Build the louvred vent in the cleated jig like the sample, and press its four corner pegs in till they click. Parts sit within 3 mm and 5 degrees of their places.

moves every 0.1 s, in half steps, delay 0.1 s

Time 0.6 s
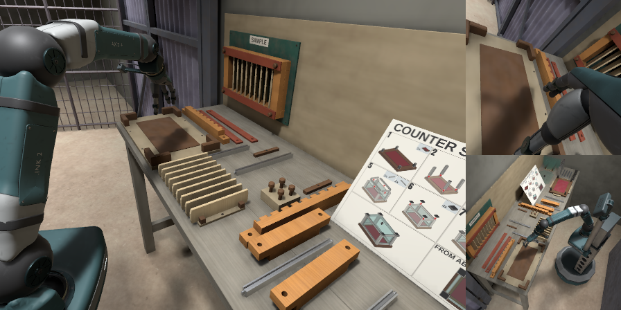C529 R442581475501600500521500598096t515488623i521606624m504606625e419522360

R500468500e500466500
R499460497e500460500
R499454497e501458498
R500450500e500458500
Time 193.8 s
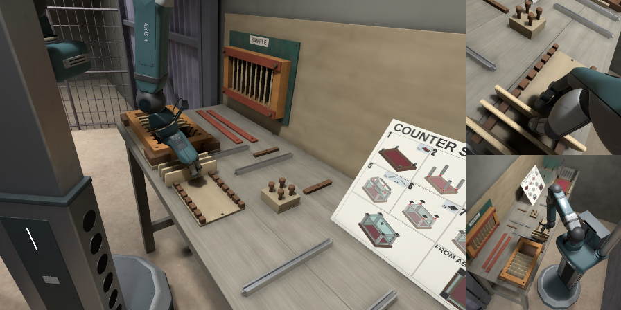C529 R473612423508589546560532426018t515531624i522563625m504564625e451469418

hold
hold
R498500500
hold
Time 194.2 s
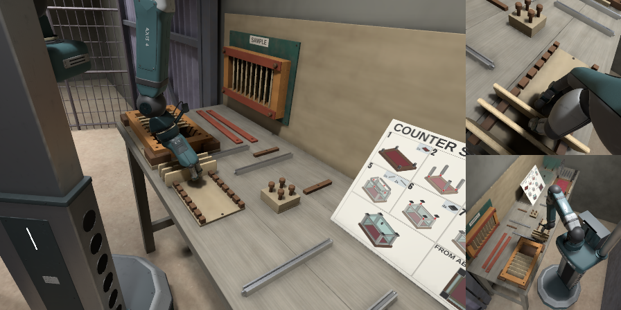C529 R473614422508589546560532426018t515531624i522563625m504564625e452471417

Rt500504500i500495500m501495500
hold
Rt500504500i500495500m500495500
Rt500504500i500495500m500495500
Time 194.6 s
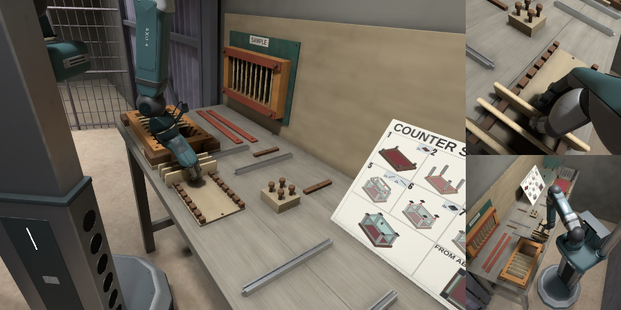C529 R473614422508589546560532426010t515534624i522559625m504559625e452471417

Ri500495500m500495500
Rt500499500i500495500m500495500
Rt500501500i499499500m500499500
Rt501507498i499497498m500500499
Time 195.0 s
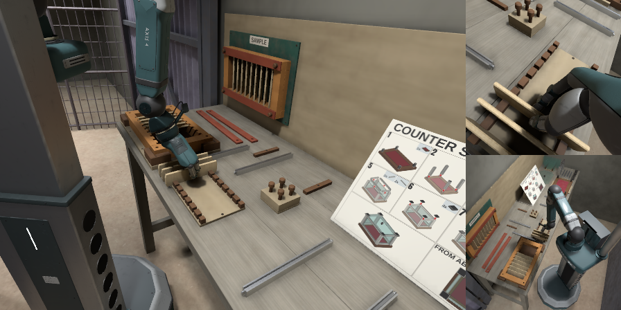C529 R473614422508589546560532426006t515534625i522555626m504555626e452471417

Rt501513496i499495497m500499498
Rt501514495i499492497m500497498
R500496502t501512496m500496498
R500484500
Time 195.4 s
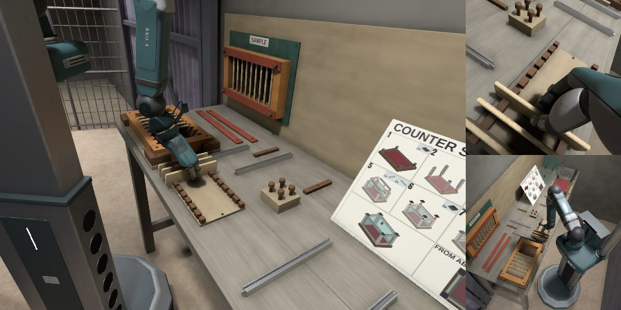C529 R473614422508589546560532426003t515537624i521555625m504555625e452471417

R500466500i500491497
R500446502
R500432508
R496434534504500501500
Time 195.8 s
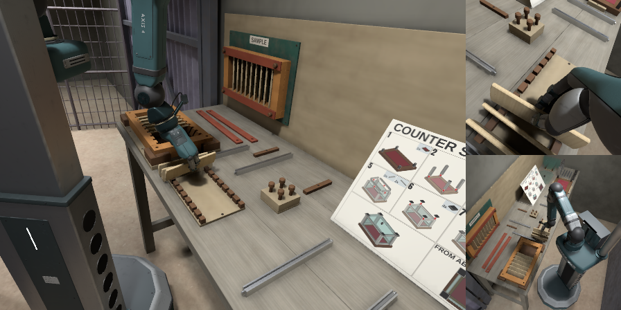C529 R473605422509589546560532426002t515537624i521555626m504555625e450464418

R493444564510500502500
R487464585511500505500
R483478597513500505500
R476484599513500505500
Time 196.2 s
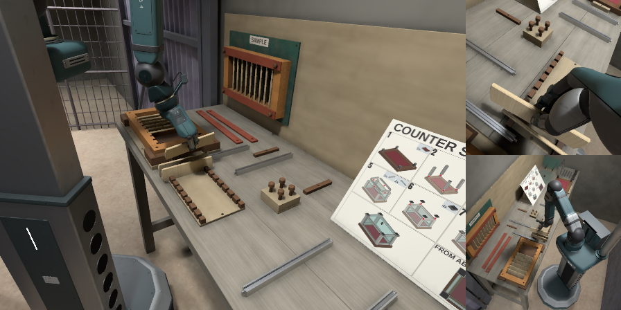C529 R470595436507586551559538429002t515537624i521555626m504555625e444453426

R470484598513500507500
R462484598513498507500
R458484597511498507500
R453486593510500509500
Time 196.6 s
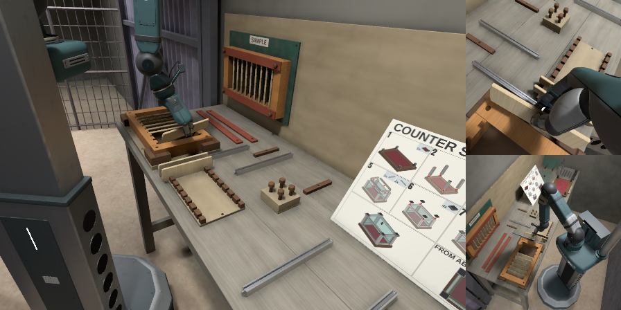C529 R463592456503581558557547433002t515537624i521555626m504555625e441449441

R449488591510500509500
R450506578508500508500
R458524564507500506500
R473532545505500505500
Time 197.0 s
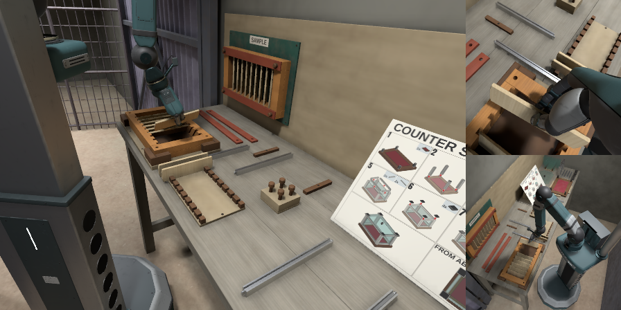C529 R453591473498577564554554436002t515537624i521555626m504555625e436447455

R485528527
R491516512
R495506503
hold
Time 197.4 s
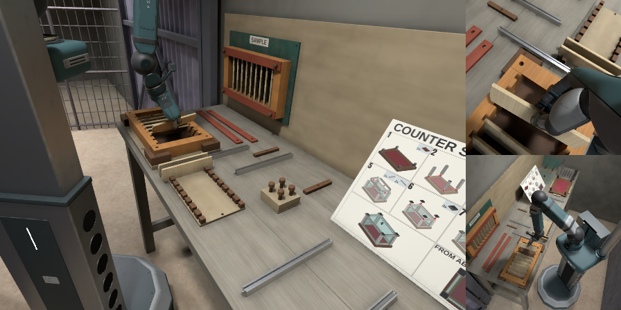C529 R450596478497576565553556437002t515537624i521555626m504555625e438453462

hold
hold
R500506502499502504500
R497512503500506508500
R497516505499510512500
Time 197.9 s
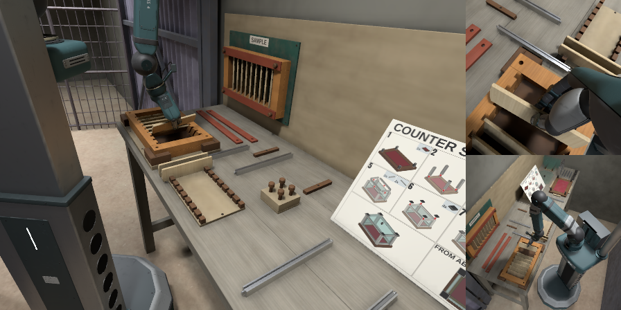C529 R450597478496576565551557436002t515537624i521555626m504555625e438453463

R497518505499510512500
R495520505
R497522505500502502500
R497518503
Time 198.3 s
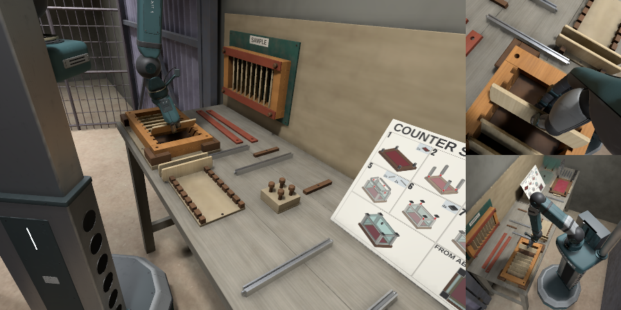C529 R449601479495576565544560433002t515537624i521555626m504555625e439456465

R497514503
R497510503500500500500
R497510503
R497510505
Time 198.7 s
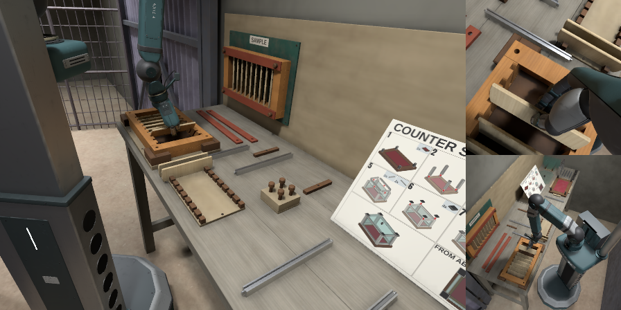C529 R449604480495576565544560433002t515537624i521555626m504555625e440459466

R496510507
R494512509500500500500
R493516511
R493520513502502500500
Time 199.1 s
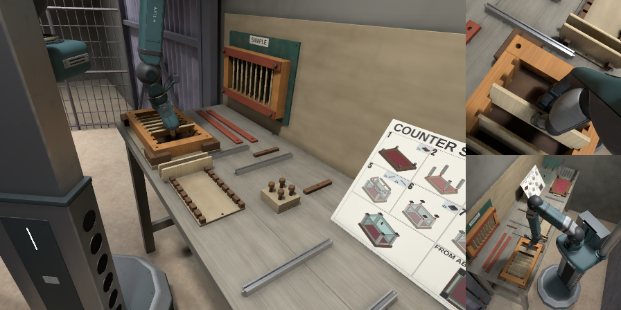C529 R447607482494576565544560433002t515538624i521555626m504555625e440462468

R492522517
R490524516
R491520512
R494512507500500500500
